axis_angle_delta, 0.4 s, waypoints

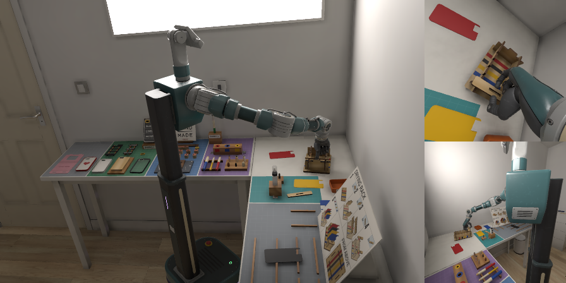R 564 -380 71, -29 -19 -94, 77 54 -35, 10, tips 19 29 107, 19 63 108, 7 45 63, -10 43 56, -22 42 51. Base. Camera -796 -1478 1115, 49 74 -46, 80 -59 -11

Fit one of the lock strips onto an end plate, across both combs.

position: -0.2 -0.1 -0.5; rotation: -0.26 -0.72 -0.64 0.1; gripper: 0.0; thumb: 0.1 1.4 -0.7; index: 0.2 -1.4 -0.8; middle: 0.0 0.0 0.0; ring: 0.0 0.0 0.0; little: 0.0 0.0 0.0
